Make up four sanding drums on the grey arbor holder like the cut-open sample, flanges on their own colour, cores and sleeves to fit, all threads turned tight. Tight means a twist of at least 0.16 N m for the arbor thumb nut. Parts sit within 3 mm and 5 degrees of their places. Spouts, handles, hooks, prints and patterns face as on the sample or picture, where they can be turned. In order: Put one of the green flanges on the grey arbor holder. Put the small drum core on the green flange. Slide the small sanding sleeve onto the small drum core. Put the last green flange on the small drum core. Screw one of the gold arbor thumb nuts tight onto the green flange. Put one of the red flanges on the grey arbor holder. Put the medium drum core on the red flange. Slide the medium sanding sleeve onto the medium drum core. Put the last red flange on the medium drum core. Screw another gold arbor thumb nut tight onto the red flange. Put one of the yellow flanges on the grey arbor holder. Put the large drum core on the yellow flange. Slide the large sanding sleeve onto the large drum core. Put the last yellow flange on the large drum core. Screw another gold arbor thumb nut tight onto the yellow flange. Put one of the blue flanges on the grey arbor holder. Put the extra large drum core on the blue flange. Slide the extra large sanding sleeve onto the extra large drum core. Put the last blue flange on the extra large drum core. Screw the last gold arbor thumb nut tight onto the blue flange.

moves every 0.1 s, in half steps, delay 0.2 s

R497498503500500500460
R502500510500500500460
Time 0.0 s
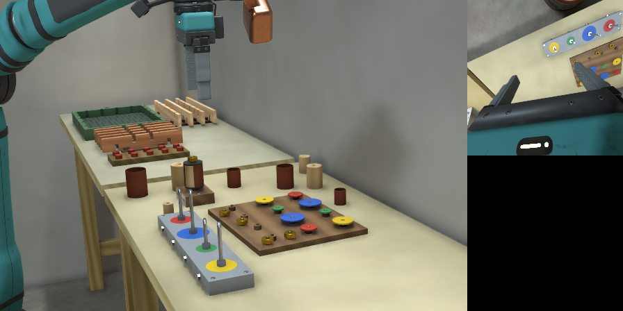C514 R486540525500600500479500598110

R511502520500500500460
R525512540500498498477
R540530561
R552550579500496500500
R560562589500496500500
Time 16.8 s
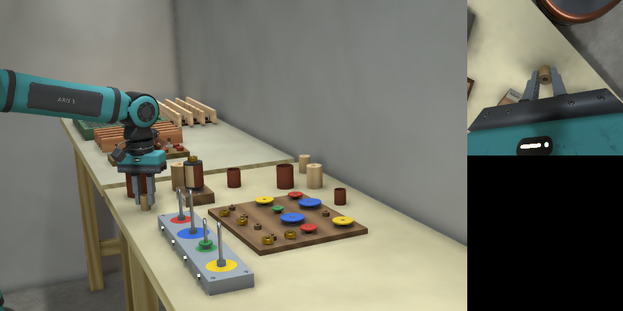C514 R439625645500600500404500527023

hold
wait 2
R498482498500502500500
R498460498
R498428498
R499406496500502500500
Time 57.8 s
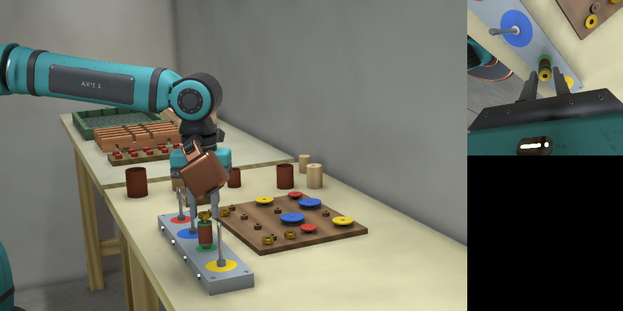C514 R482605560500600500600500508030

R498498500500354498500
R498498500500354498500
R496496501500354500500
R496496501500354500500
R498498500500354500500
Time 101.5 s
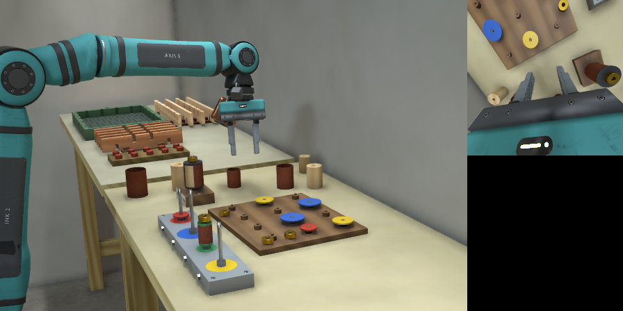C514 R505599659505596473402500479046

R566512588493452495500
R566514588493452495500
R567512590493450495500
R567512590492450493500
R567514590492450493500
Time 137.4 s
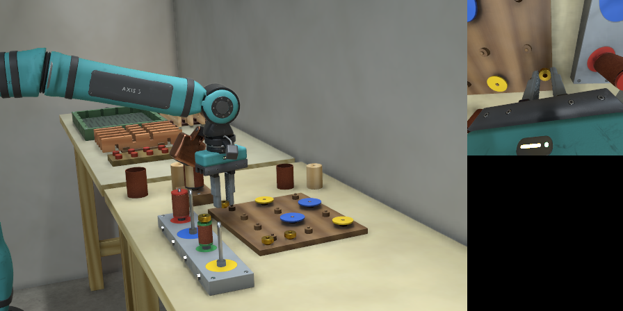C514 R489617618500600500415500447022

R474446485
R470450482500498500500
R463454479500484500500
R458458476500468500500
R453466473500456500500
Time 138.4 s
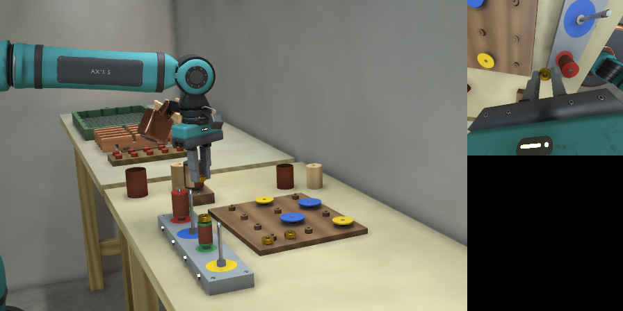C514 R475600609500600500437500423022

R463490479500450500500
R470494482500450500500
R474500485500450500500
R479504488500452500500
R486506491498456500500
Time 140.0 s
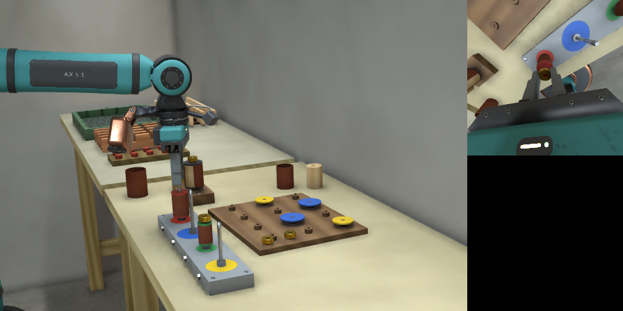C514 R465600604500600500496500400022

R498510500
hold
hold
R498502500500546498500
R498502500500592500500
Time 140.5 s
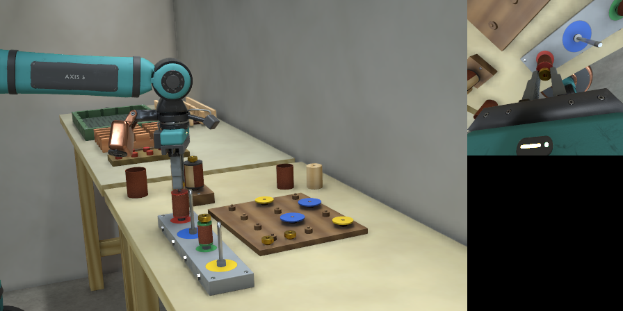C514 R466602604500600500496500400022

R498502500500630500500
R498502500500642500500
R498500500500646498500
R498500500500646500500
R498500500500646500500
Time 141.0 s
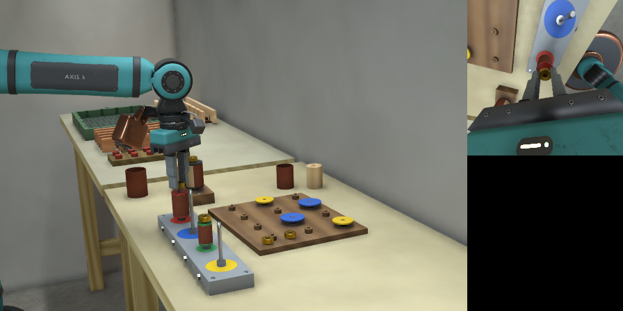C514 R466602604500600500425500434022

R498500500500646500500
R498500500500646500500
R498500500500646500500
R498500500500646500500
R498500500500646500500
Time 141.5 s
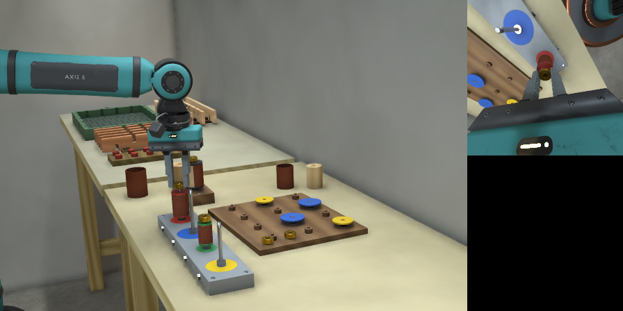C514 R466602604500600500405500531022

R498500500500646500500
R498500500500648500500
R498500500500648500500
R498500500500646500500
R498500500500646500500
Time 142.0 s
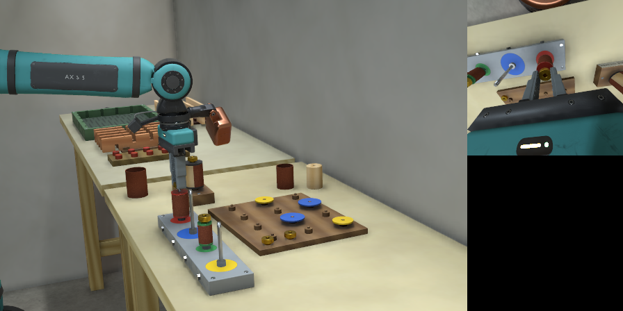C514 R466602604500600500480500598022

R498500500500646500500
R498500500500646500500
R498500500500646500500
R498500500500646500500
R498500500500646500500
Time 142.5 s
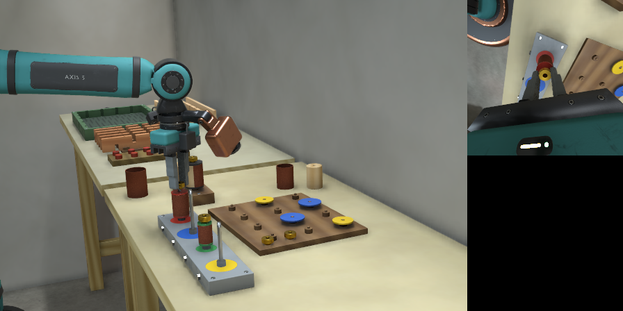C514 R466602604500600500574500567022

R498500500500646500500
R498498500500646500500
R498498500500648500500
R498498500500646500500
R498498500500646500500
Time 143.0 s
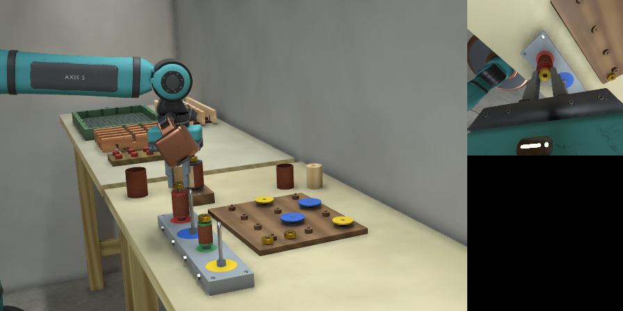C514 R466602604500600500595500469022

R498498500500638500500
R498498500500600500500
hold
hold
hold
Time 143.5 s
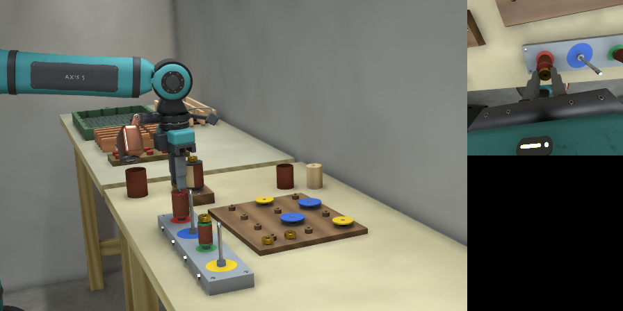C514 R466602604500600500540500408022

hold
hold
R498498500500454500510
R498498500500408500508
R498498500500370500500
R498498500500358500500
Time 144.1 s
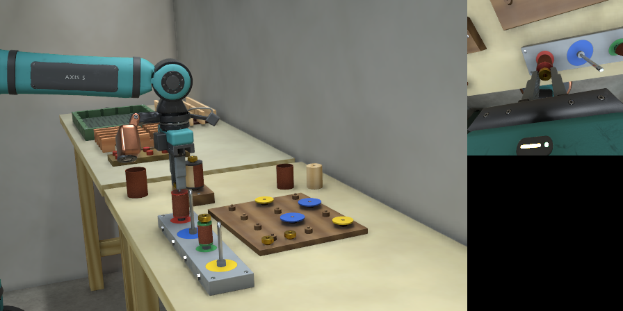C514 R466602604500600500549500413032

R498498500500356498500
R498498500500356498500
R498498498500356498500
R498498498500354500500
R498498498500354500500
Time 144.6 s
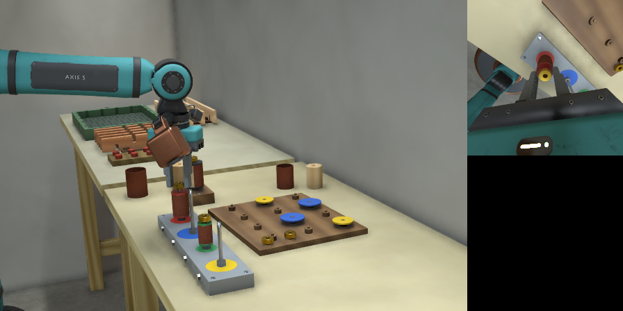C514 R466602604500600500600500495030

R498498500500354500500
R498498500500354500500
R498498500500354500500
R498498498500356500500
R498498498502356500500
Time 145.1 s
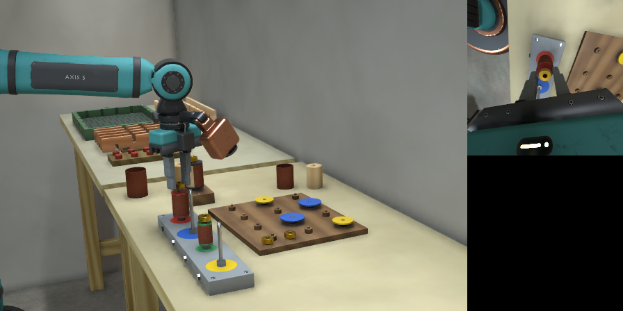C514 R466602604500600500554501584030

R498498498502356500500
R500498500502354500500
R500498500500354500500
R498498500500354500500
R498498498500354500500
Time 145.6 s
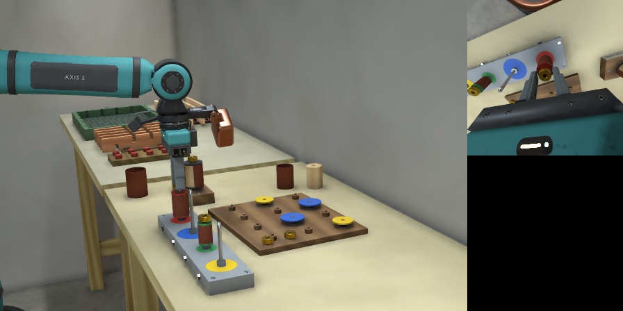C514 R466602604500600500455500589030

R498498498500356500500
R498498498500356500500
R498498500500356500500
R498498500500354500500
R498498500500354500500
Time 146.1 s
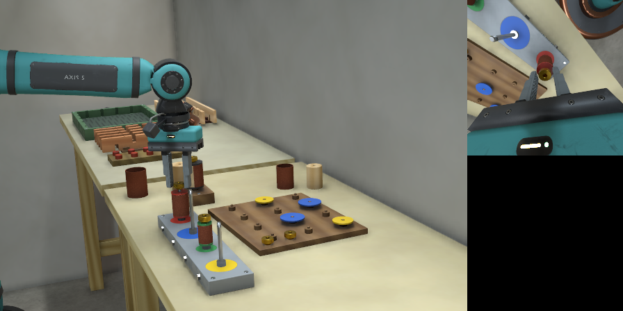C514 R466602604500600500400501506030

R498498500500354500500
R498496500498354500500
R498496500498354500500
R500498498498370500470
R500498498500448500500
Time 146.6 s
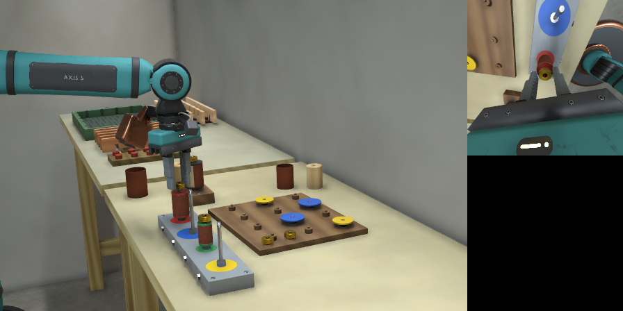C514 R466602604501600500445501416030

R498498500500538500500
R498500500500606500500
R498500500500636500500
R498500500500644500500
R498500500500646500500
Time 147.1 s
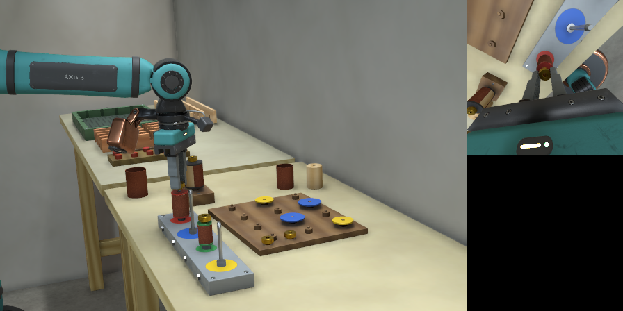C514 R466602604500600500449500414022

R498500500502646500500
R498500500502646500500
R498500500502646500500
R498500500502644500500
R498500500502644500500
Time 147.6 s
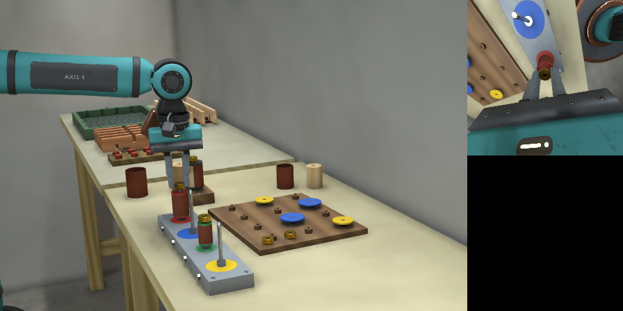C514 R466602604500600500400500501022

R498500500502646500500
R498500500502646500500
R498500500500646498500
R498500500500644498500
R498500500500646498500
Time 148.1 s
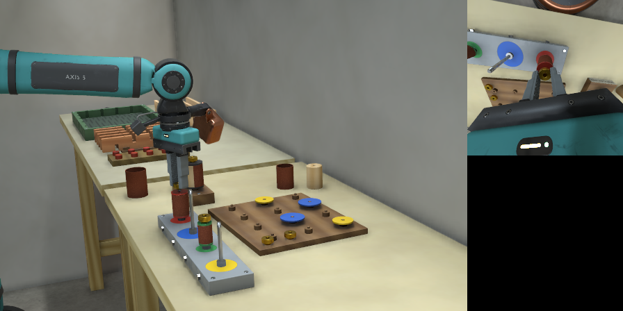C514 R466602604500600500451500587022

R498500500500646498500
R498500500500646498500
R498500500500644500500
R498500500500644500500
R498500500500646500500
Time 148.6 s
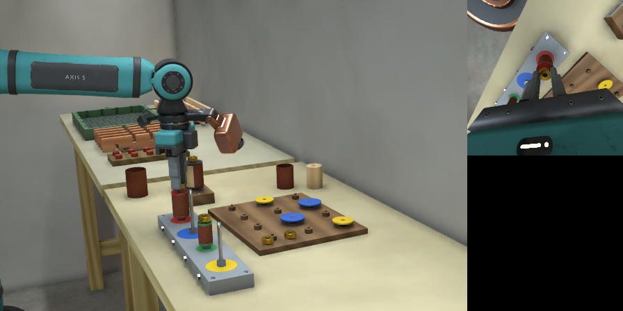C514 R466602604500600500551500586022

R498500500500646500500
R498500500500646500500
R498500500500644500500
R498500500500644500500
R498500500500646500500
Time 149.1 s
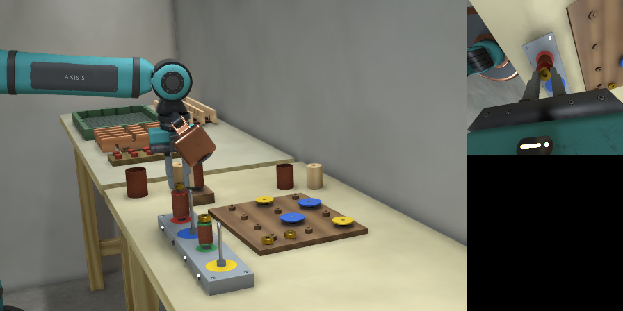C514 R466602603500600500600500499022

R498500500500646500500
R498500500500638500500
R498500500500598500500
R498498500500554500500
hold
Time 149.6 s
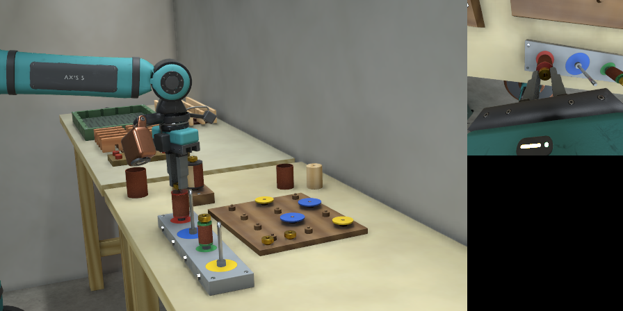C514 R466602604500600500552500414022

hold
hold
hold
R498498500500454500510
R498498500500408500508
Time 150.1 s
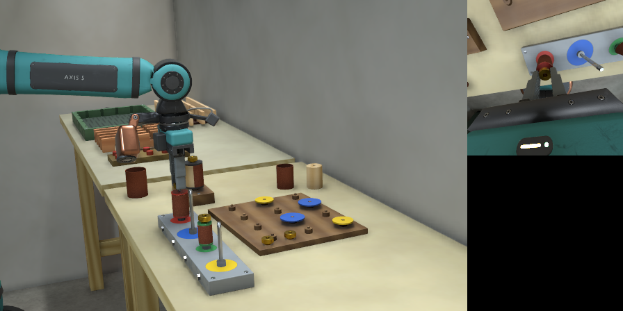C514 R465602604500600500538500408022

R498498500500370500500
R498498500500358500500
R498498500500356500500
R498498500500354500500
R498498500500354498500
